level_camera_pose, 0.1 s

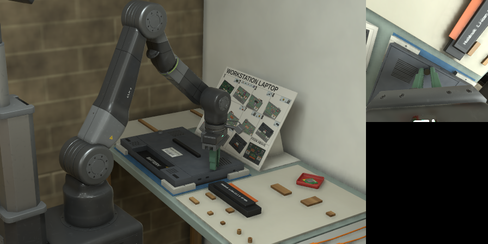R 110 775 1718, 0 100 0, -41 0 -91, 16. Base. Camera 827, 0 34 94, 100 -1 0
R527694679500600500459500409016 B500500500

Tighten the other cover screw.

R527694679500600500419500442000
